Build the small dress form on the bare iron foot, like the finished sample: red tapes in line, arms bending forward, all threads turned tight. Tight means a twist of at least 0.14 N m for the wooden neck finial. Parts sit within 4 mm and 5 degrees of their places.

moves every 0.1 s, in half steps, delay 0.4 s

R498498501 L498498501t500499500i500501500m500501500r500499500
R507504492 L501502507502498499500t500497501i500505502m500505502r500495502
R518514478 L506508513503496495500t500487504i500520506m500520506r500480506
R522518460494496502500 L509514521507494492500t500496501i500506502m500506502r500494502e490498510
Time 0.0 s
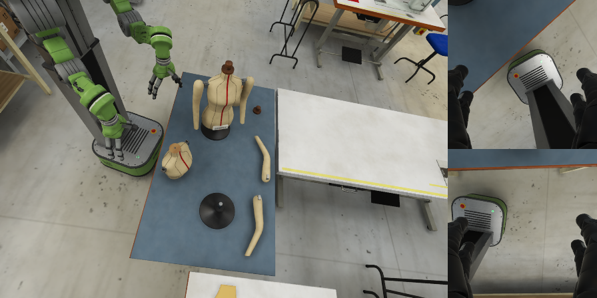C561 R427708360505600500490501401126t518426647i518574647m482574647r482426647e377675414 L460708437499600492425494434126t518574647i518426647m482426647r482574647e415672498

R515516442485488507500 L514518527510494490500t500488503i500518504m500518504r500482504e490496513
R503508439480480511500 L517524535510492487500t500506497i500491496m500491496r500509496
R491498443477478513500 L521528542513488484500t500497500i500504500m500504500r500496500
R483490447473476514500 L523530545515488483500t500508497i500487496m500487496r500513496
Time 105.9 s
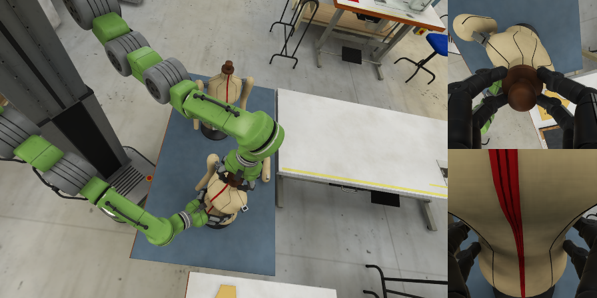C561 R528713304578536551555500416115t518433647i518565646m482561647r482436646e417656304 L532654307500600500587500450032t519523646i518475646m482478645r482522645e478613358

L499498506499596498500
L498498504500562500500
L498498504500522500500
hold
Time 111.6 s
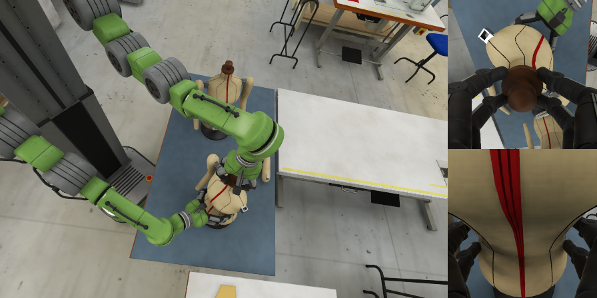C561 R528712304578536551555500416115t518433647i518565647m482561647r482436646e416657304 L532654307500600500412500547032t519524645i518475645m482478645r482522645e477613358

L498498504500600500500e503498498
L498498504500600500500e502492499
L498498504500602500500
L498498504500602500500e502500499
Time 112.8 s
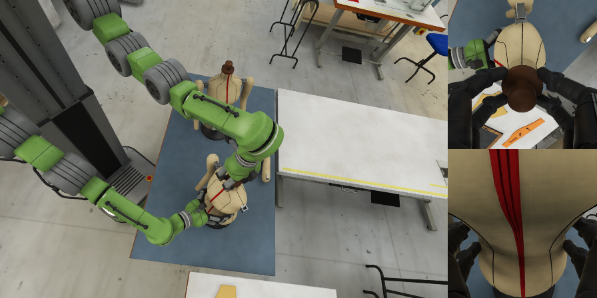C561 R528713304578536551555500416115t518433647i518565647m482561647r482436646e416657305 L532654307500600500592500540032t519524645i518475645m482478645r482522645e478614358

L497496505499600498500
L498496504500602500500e503498498
L498496504500602500500
L498496504498602501500
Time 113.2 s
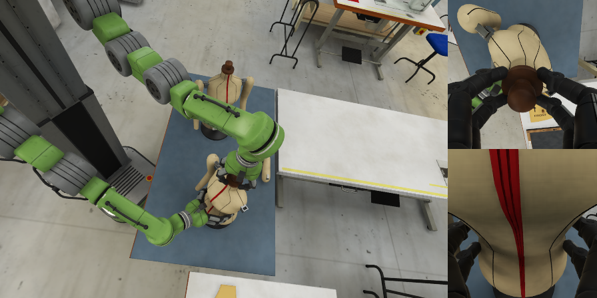C561 R528713304578536551555500416115t518433647i518564647m482561647r482436646e416657305 L532654307500600500593500464032t519524645i518475645m482478645r482522645e478613358

L498496504498600501500
L499496506500594500500
L497496505500558500500
L497496505500520500500
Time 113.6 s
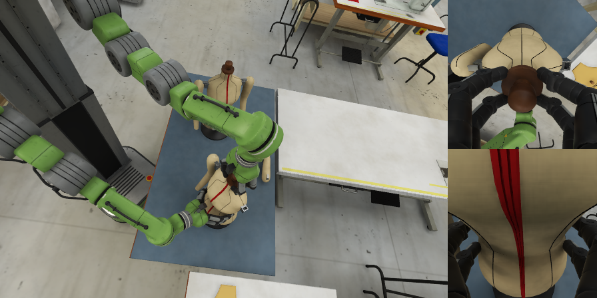C561 R528712304578536551555500416115t518433647i518564647m482561647r482436646e416657305 L532654306500600500532500405032t519524645i518475645m482478645r482522645e478615358

Lt500492497i500511497m500510497r500490497
Lt500495498i500508498m500507498r500493498
hold
hold
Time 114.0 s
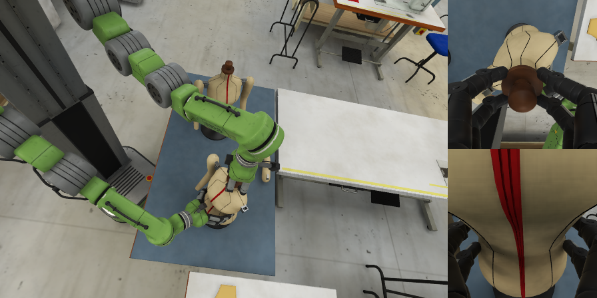C561 R528712304578536551555500416115t518433647i518564647m482561647r482436646e416657305 L532654307500600500488500401032t519524645i518475645m482478645r482522645e478616357

hold
L497496505
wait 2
Lt500496499i500507499m500506499r500495499
Lt500499500i500502500m500502500r500498500
L498498504500494500500t500501500i500499500m500499500r500501500
L498498504500486500500t500501500r500501500
L497498505498466501500t500502500i500498500m500498500r500502500
L497500505498442501500t500503500i500498500m500498500r500503500
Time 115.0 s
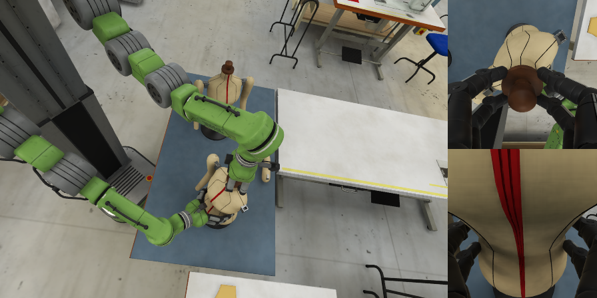C561 R528712304578536551555500416115t518433647i518564647m482561647r482436646e416657305 L532654307500600500487500401033t519524645i518475646m482477646r482523645e478616357

L497500505500420500500t500506500i500494500m500493500r500507500
L498500504501404502500t500506500i500493500m500492500r500508500
L498500504501396502500t499505501i500493500r500507501
L499498506500394500500i500497500
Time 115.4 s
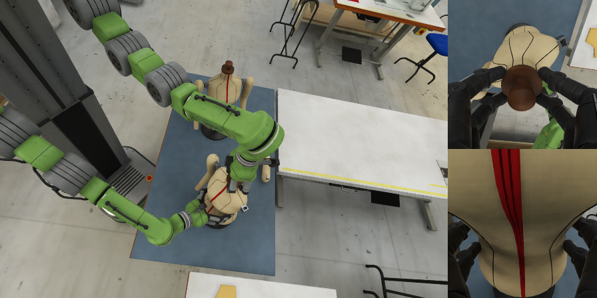C561 R528713304578536551555500416115t518433647i518564647m482561647r482436647e416657304 L532654307500600499507499400038t519526646i518472646m482474646r482525646e478616358

L498500504500396500500i500500501
L498500504500396500500t500501500
L498498504500396500500i500501500e500484500
L499498506501396502500e502494499
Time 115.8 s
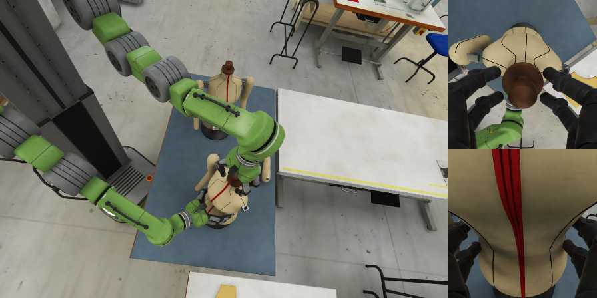C561 R528713304578536551555500416115t518433647i518564647m482561647r482436646e417657304 L532654307499600500572500431051t519533646i518465646m482467646r482533646e477612358

L499498506501396502500e503496498
L498500504500396500500e503498498
L498500504500396500500e502502499
L498500504500396500500e503502498
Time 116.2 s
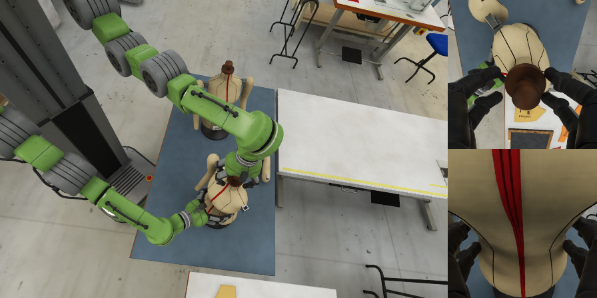C561 R528713304578536551555500416115t518433647i518564647m482561647r482436647e417657304 L531654307500600500600500504052t518534646i518466647m482466646r482534647e476608359

L499500506500396500500e503500498
L498500504500394500500e504496499
L498498504498394501500e504492499
L498498504498396501500e504496499
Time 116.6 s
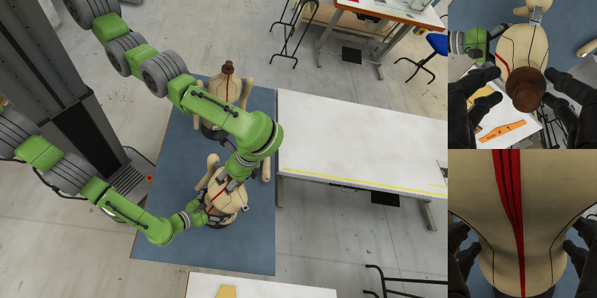C561 R528713304578536551555500416115t518433647i518564647m482561647r482436647e417657304 L531654307500600500559500581052t518534646i518466646m482466646r482534647e476608359

L499500506500396500500e505500496
L499500506500396500500e503500498
L498498504500396500500e503498498
L498500504498394501500e505500496
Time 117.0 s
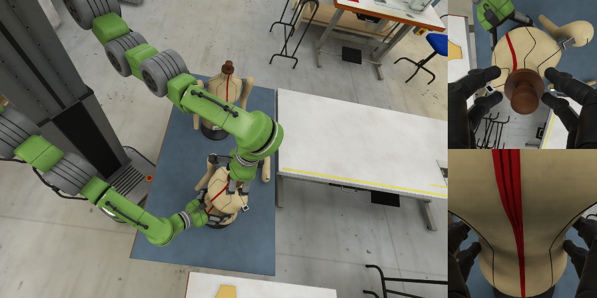C561 R528713304578536551555500416115t518433647i518564647m482561647r482436647e417656304 L531654307500600500492500600052t518534646i518466646m482466646r482534647e476608359

L500500503498394501500e505504496
L499500506500396500500
L498498504500396500500e502494499
L498500504500394500500e505504496
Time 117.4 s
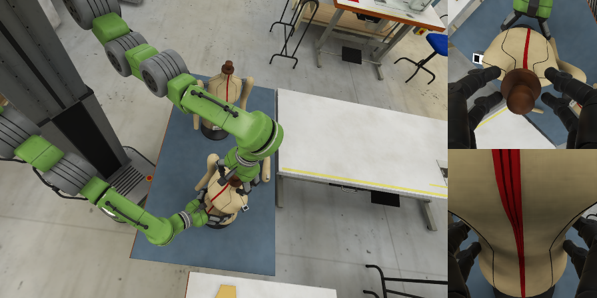C561 R528713304578536551555500416115t518433647i518564647m482561647r482436646e417656304 L531654307500600500423500564052t518534646i518466646m482466646r482534647e476608359

L498500504500394500500e505504496
L498498504500398500500e503500498
L498500504500414500500
L498500504500432500500t500497500i500502500m500502500r500497500e502492499
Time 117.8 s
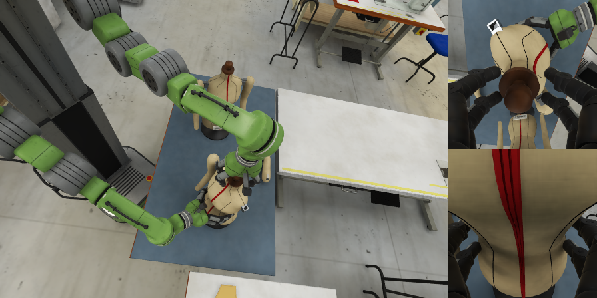C561 R528713304578536551555500416115t518433647i518564647m482561647r482436647e416657305 L531654307500600500401500488052t518534646i518466646m482466646r482534647e476607359

L498498504500456500500t500492500i500508500m500508500r500491500
L499500506500478500500t500488500i500512500m500512500r500488500
L501500504500496500500t500492500i500501500m500508500r500493500
L498500504500506500500t500499499i500504499m500503499r500496498
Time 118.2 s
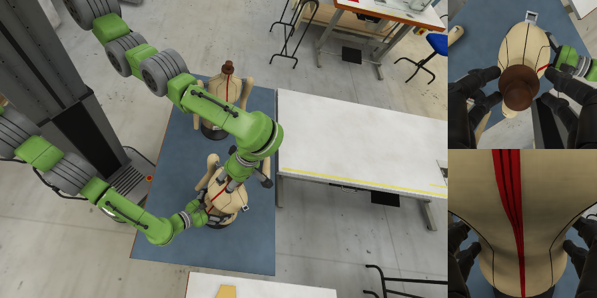C561 R528713304578536551555500416115t518433647i518564647m482561647r482436647e416657305 L531654307500600500432500427052t518534646i518466646m482466646r482534647e476607359

L497500502498514501500t500496498i500513496m500510497r500489496
L498500504498522501500t500493497i500518495m500514495r500486495
L498498504500542500500i500516495m500512496r500489496
L498498504500564500500t500488497i500518495m500515496r500484496e505518493
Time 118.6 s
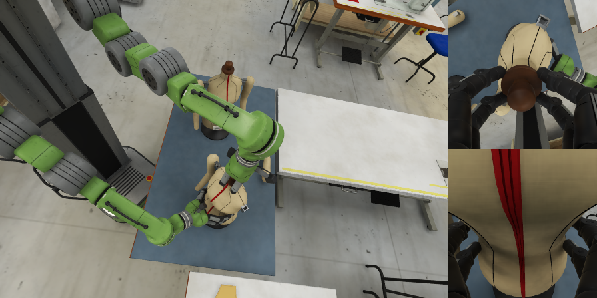C561 R528713304578536551555500416115t518433647i518564647m482561647r482436647e416657305 L532654307500600500443500418037t518524647i518471647m482474647r482525647e476606359

L498498504499582498500m500514496
L498498504499594498500t500486496i500520494m500517495r500482494
L498498504500600500500t500485495i500523492m500520493r500480493
L500498503500602500500t499484494i500526490m500522491r500478491
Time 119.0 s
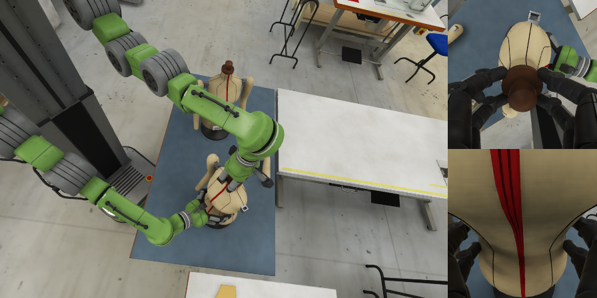C561 R528712304578536551555500416115t518433647i518564647m482561647r482436647e416657305 L531654307499600500424499435033t519524646i518475645m482477645r482523645e476607359

L500498503500602500500i500525491m500522492e505502496
L498498504500602500500
L498498504498600501500e502500499
L498498504498600501500e500496500
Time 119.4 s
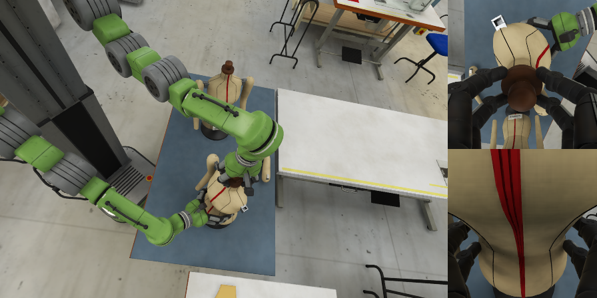C561 R528712304578536551555500416115t518433647i518564647m482561647r482436647e416658305 L532654307500600500400500501031t519523646i518475646m482478645r482521646e477612358

L498498504499602498500
L497498502499602498500e502500499
L497498502500602500500e500492500
L498498504500600500500e502494499
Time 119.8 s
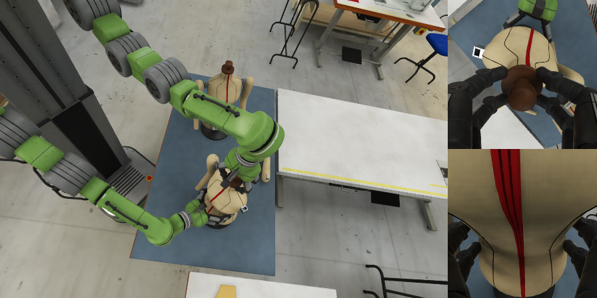C561 R528712304578536551555500416115t518433647i518565647m482561647r482436647e416657305 L532654307499600500429500571031t519523646i518475646m482478645r482521645e478613358

L498498504498600501500
L498498504498596501500e503498500
L498498504497558500500
L498498504499520498500t499487495i500521492m500518493r500483494
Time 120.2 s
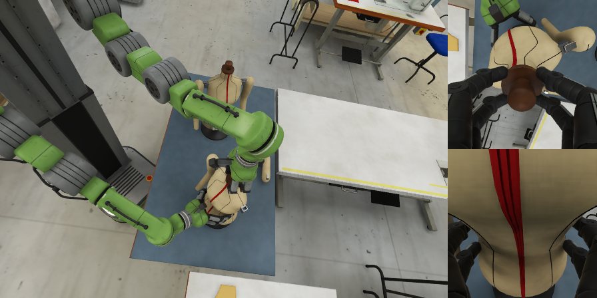C561 R528712304578536551555500416115t518433647i518564647m482561647r482436647e416657305 L532654307500600500499500600031t519523646i518475646m482478645r482521645e477613358

L497498505500504500500t499485494i501524491m501521492r501480493
Lt499484494i501525490m501522491r501479492
L498498504498504501500
L498498504498524501500
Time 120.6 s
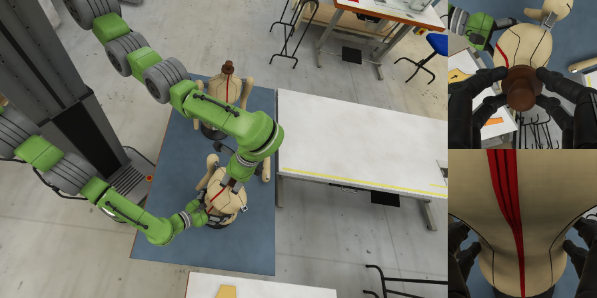C561 R528713304578536551555500416115t518433647i518564647m482561647r482436646e416657305 L532654307500600500551500586031t519522646i518475646m482478645r482521645e477613358

Re507496497 L498498504500544500500e502494499
L498498504500546500500
L497498502498538501500
L498498504498522501500
